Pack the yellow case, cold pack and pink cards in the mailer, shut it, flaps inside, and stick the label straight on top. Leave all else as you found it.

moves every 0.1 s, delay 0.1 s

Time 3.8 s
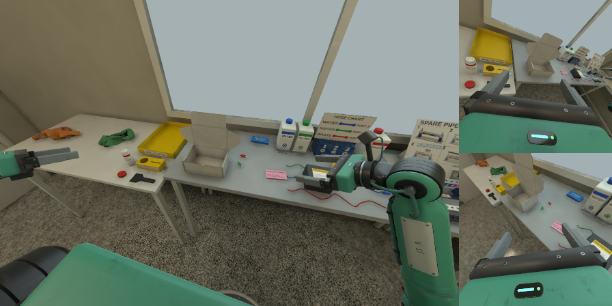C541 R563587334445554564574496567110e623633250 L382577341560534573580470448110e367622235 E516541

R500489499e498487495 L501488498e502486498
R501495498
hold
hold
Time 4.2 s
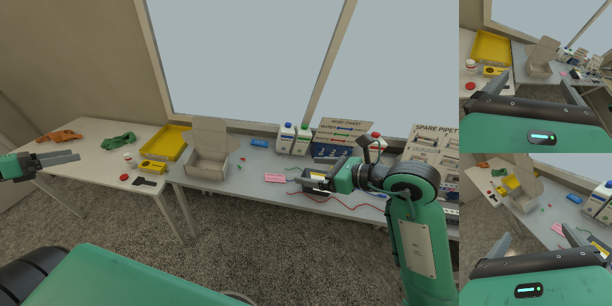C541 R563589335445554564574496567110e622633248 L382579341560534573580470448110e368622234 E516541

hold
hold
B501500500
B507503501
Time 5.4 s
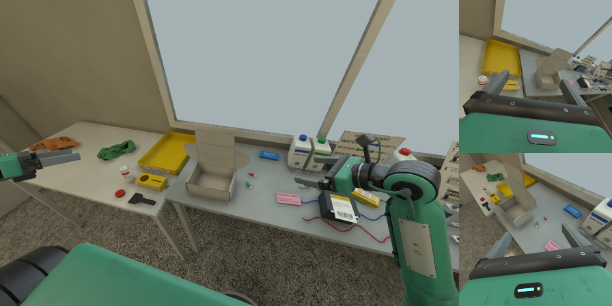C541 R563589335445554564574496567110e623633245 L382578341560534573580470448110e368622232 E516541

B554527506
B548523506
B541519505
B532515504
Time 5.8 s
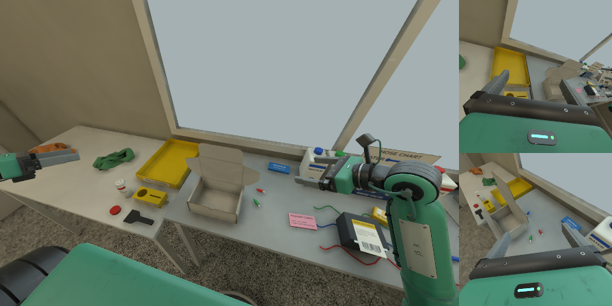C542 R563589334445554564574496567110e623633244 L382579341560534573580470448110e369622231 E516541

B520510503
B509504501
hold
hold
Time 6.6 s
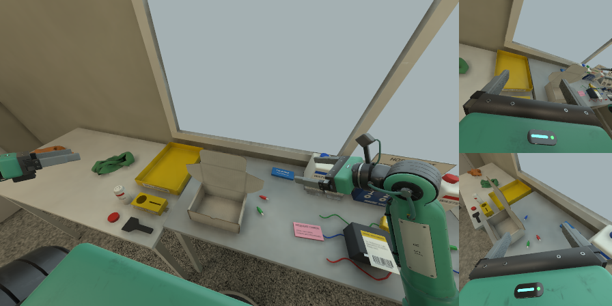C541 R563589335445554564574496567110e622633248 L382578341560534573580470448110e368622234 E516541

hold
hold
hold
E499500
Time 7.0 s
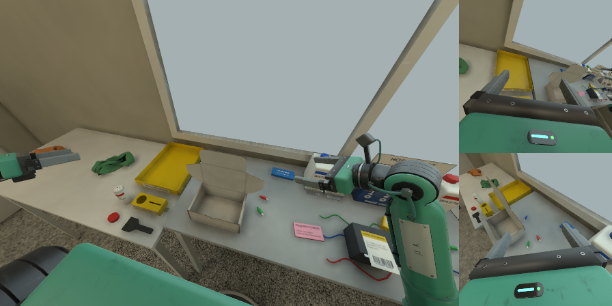C541 R563589334445554564574496567110e622633248 L382578341560534573580470448110e368622234 E516541

E484502
E457505
E429509
E415510
E423509
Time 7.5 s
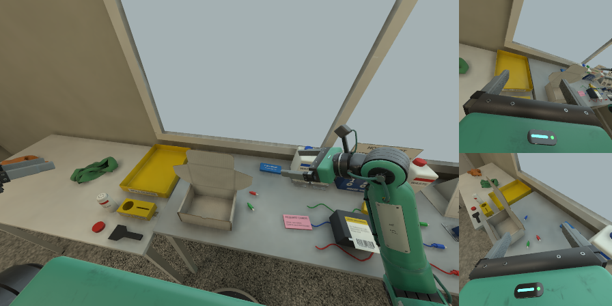C542 R548589342437554556564496576110e619633265 L368578324549534580586470460110e368622216 E508542

E449506
hold
hold
hold
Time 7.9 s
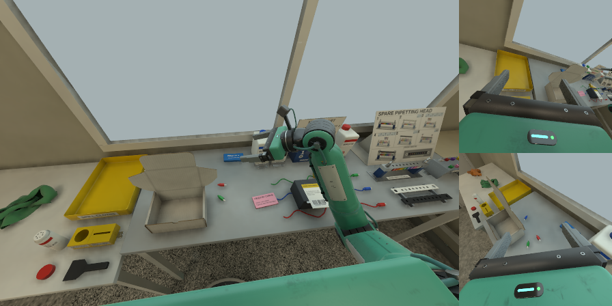C544 R517588351425554538542496591110e605632295 L348577286526534590594470484110e377621182 E493544

hold
hold
hold
R508504501499500499500
R518509503499500496500
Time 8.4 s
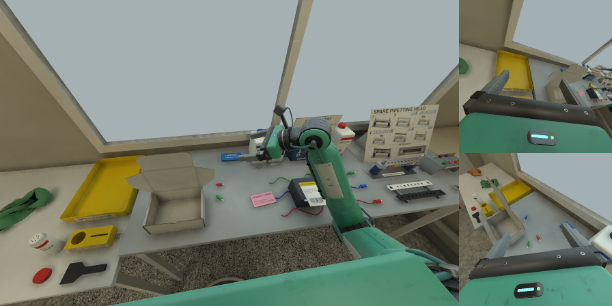C544 R516588351424554537541496591110e605632296 L348577284526534591594470485110e377621181 E492544

R531517506498499493500
R542523509496499491496
R550528512495499489500e531490484
R554529513495499488496e530488484
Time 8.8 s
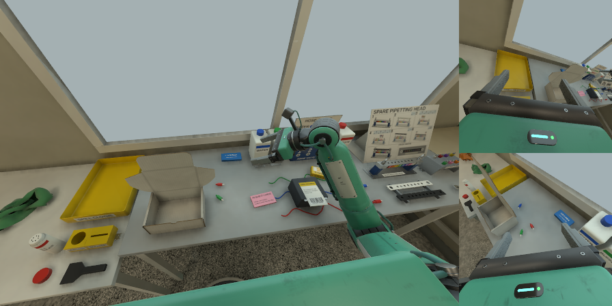C544 R530596354430563533540496592106e614629291 L348577284526534591594470484110e377621181 E492544

R555530514494499487500e529485486
R556529514494499487500e528483487
R556529514495499487500e526483489
R557528514495500487496e523483490
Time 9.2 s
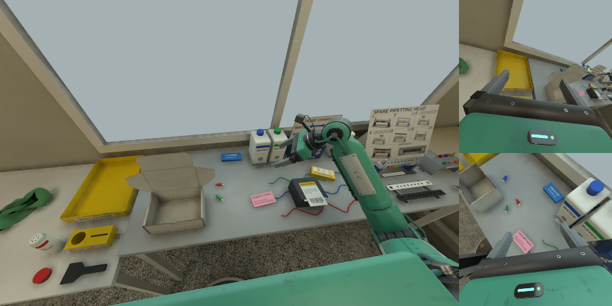C544 R553609361442577526537496593104e626624284 L348577284526534591594470484110e377621181 E492544

R557527514495500488500e520483491
R557526513495499489500e519483492
R557526511496499490500e518484492
R558525510496499490496e516485493
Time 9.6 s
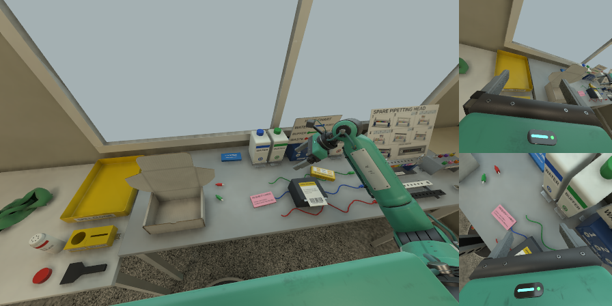C544 R577621367456588519535497593100e635616280 L348577284526534591594470485110e377621181 E492544

R558524509496499490500e513485494
R558524508496500490500e511486496
R558525508496500490500e510486498
R557525507496499490497e508487501
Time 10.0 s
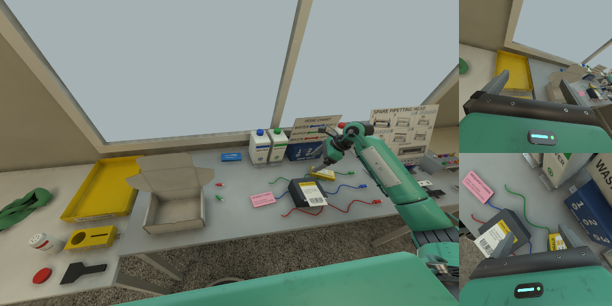C544 R602633371468594513534498594096e641610277 L348577284526534591594470484110e377621181 E492544

R554524507496499490500e506489503
R549522506496499491500e503492505
R537516505497500493500
R523510503498500495500
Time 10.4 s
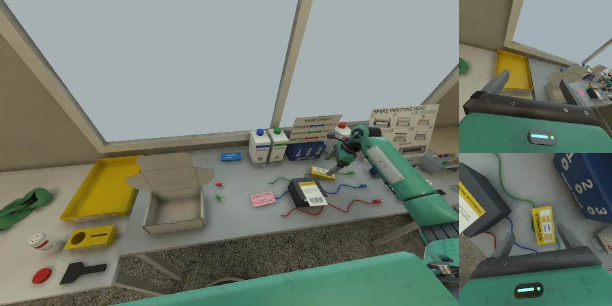C544 R623643374480598506532501595093e644606278 L347577284525534591594470485110e377621181 E492544

R511505501
hold
R500498499501500499500
hold
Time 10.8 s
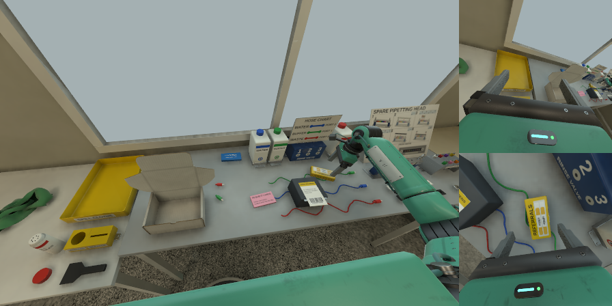C544 R628645375483598505532501595093e644604279 L347577284525534591594470485110e377621181 E492544

hold
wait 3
R500498498
hold
hold
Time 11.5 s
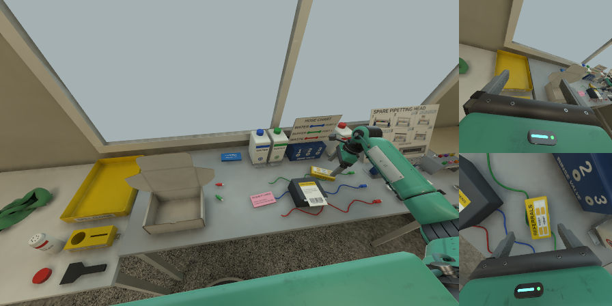C544 R627645375484598506532500595093e644604279 L347577284525534591594470485110e377621181 E492544

hold
R498505502
R497513504500500500496
R495522506500501500500
R494529507500501500489
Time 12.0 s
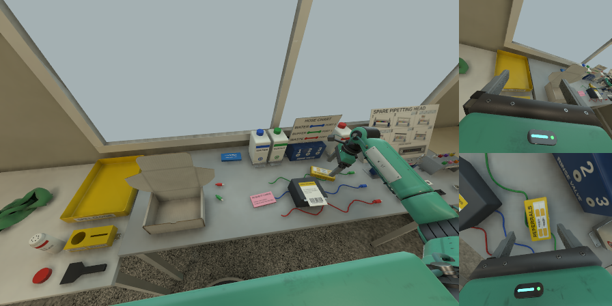C544 R627647376484598506532500595089e643605280 L347577284525534591594470485110e377621181 E492544

R494530505
R496525502500500500496
R497517500e493509501
R499510500e495507501
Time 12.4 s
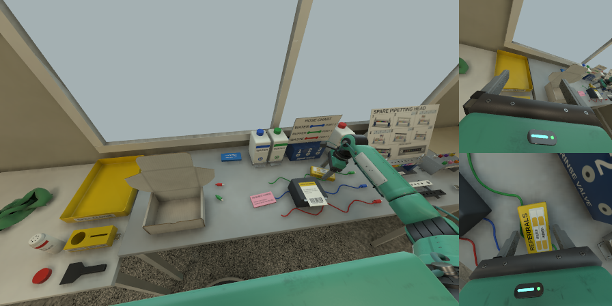C544 R624659378483598505533501594074e639610281 L347577284525534591594470485110e377621180 E492544

Re497504501
R500500499
hold
R500499499500500500478
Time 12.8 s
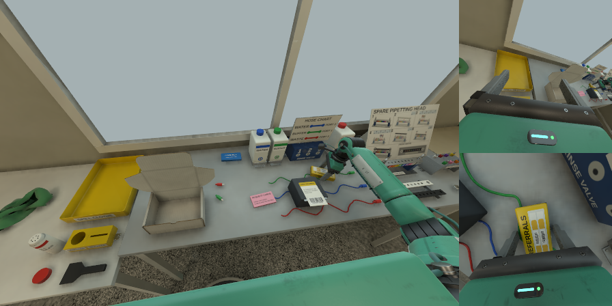C544 R624662379483598505533500594074e638611282 L348577284525534591594470485110e377621181 E492544

hold
hold
hold
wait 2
R500495499500500500492
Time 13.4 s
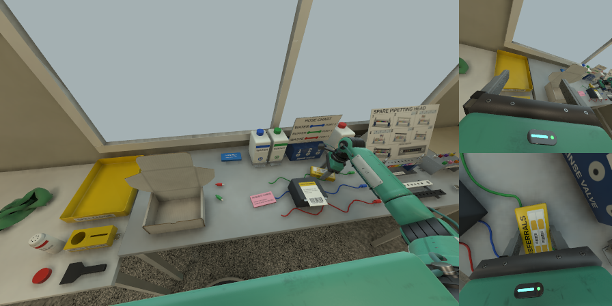C544 R624662379483598505533501594058e638611282 L347577284525534591594470485110e377621181 E492544

R499490499
R497480498
R493470497
R483463494500499500500
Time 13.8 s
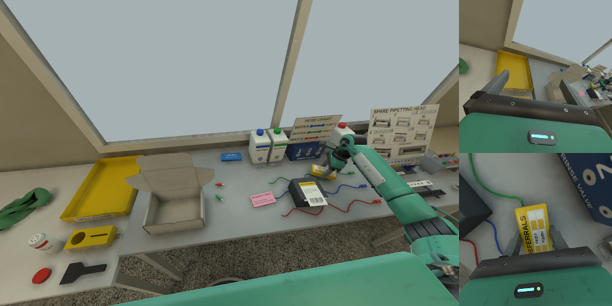C544 R623656378484598505533500594058e639610282 L347577284525534591594470485110e377621180 E492544

R471461490500497500500
R458463486500496500500e499500502
R450467482500496500500e497502503
R445472478500496501500e501494504
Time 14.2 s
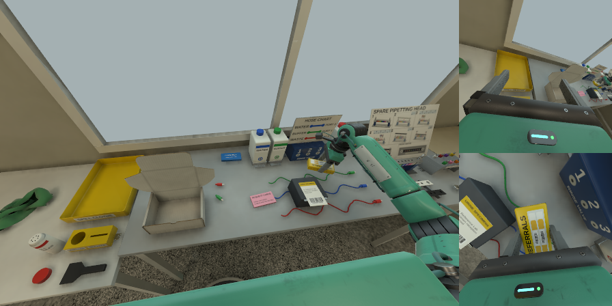C544 R609641374484599505529500596058e641607282 L347577284525534591594470485110e377621181 E492544

R443476476500496501500e505487506
R443481475499496501500e502490509
R442485474499496501500e498493512
R441489473499496501500e493497515
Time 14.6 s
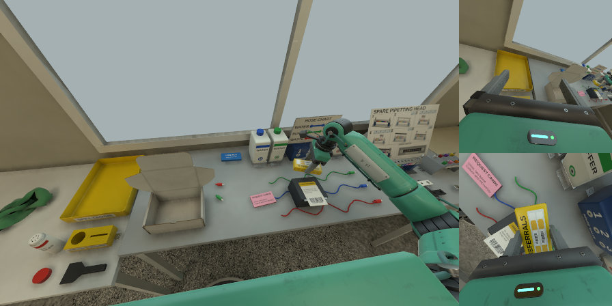C544 R586631364484599504524500597058e642604284 L348577284525534591594470485110e377621181 E492544

R440492473500496501500e490499518
R440496474500496501500e485503521
R440498475499496501500e478508524
R439502476499495501500e476508526
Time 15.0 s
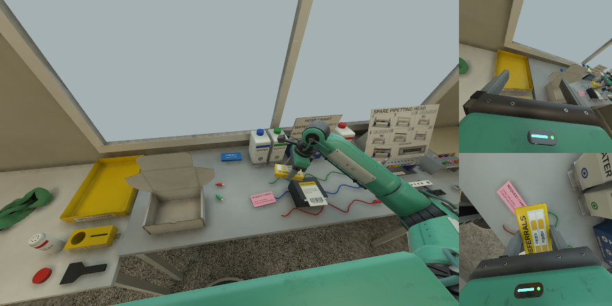C544 R561629353484599503518500598058e638603291 L348577284525534591594470485110e377621181 E492544

R439506477500494501500e471511527
R440510478500494501500e467514526
R441512477499493501500e466511526
R442512476499492501500e463512524
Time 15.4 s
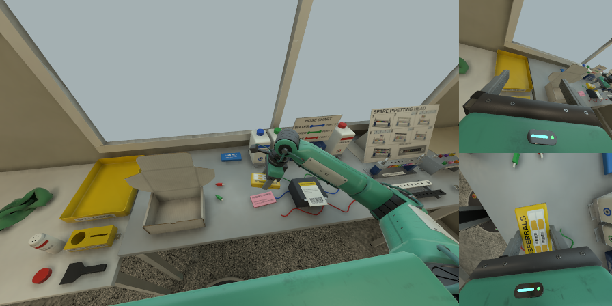C544 R535632344484599502510500600058e626608302 L348577284525534591594470485110e377621180 E492544

R443510474500492501500e459514522
R443506472500493501500e458506525
R443502472500494501500e455503526
R442498475500495501500e451497528
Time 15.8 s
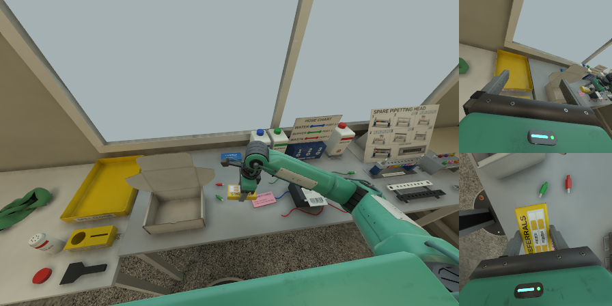C544 R510636333484599500499500600058e609612313 L348577284525534591594470485110e377621180 E492544

R441497477499495501500e447495526
R440495481500496501500
R439496485500496501500
R438496489500497501500
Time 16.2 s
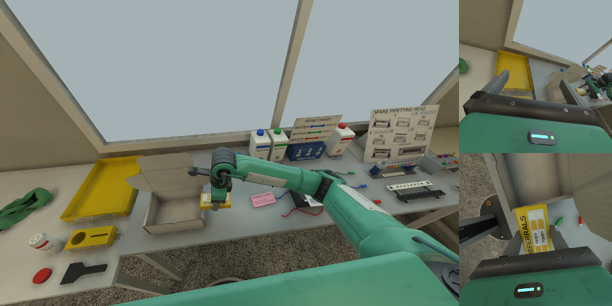C544 R485635324484599499492500600058e586612324 L348578284525534591594470485110e377621180 E492544

R438496492500497501500
R441497495500497501500
R446498496500497501500e446496500
R460497498
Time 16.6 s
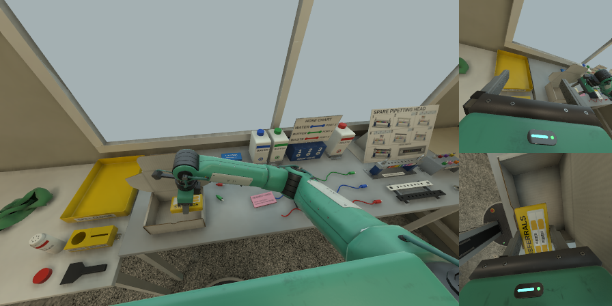C544 R459634321484599497487501599058e560610328 L348578284525534591594470485110e378621180 E492544

R475498499500499501500
R489499500
R498499500
hold
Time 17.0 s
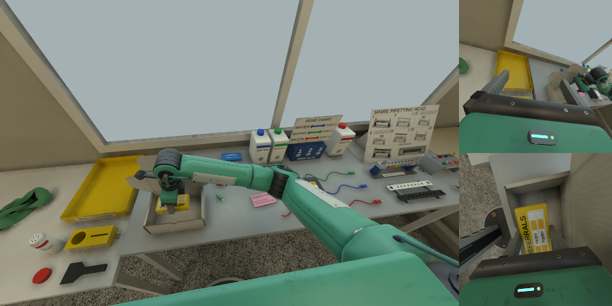C544 R449634321483599497486501599058e548609327 L348577284526534591594470485110e378621180 E492544

hold
hold
hold
R502499499
R503499499
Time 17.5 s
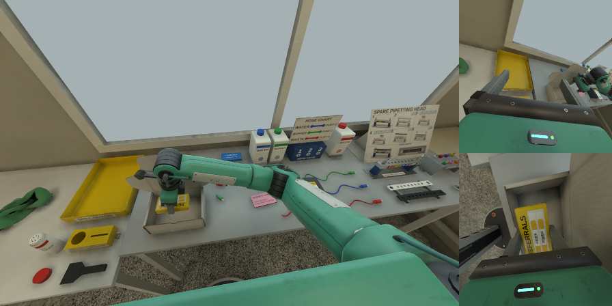C544 R449634321483598497486501599058e548609327 L348577284526534591594470485110e378621180 E492544

hold
hold
hold
R500504499
R499512500
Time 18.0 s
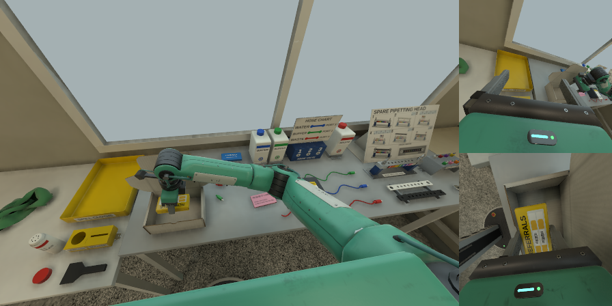C544 R449634321483598497486501599058e548609327 L348577284526534591594470485110e378621180 E492544

R499523501
R499532501
R500538500
R501540500501501500500e503517488
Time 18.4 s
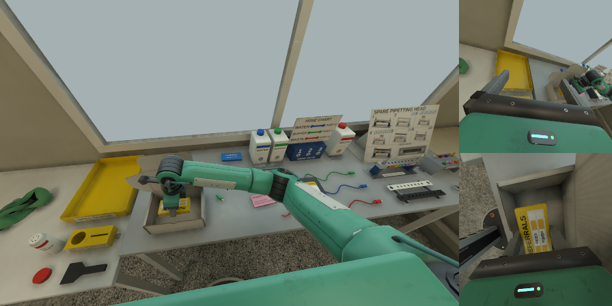C544 R448643322483598497486501599058e549612325 L348577284526534591594470485110e378621180 E492544

R502535500
R501528499
R501518499
R501509499500500500515
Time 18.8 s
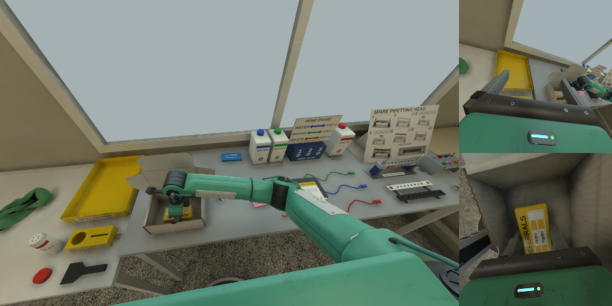C544 R448659322483599498487500599058e551618321 L348577284526534591594470485110e378621180 E492544

R501503500
hold
hold
hold
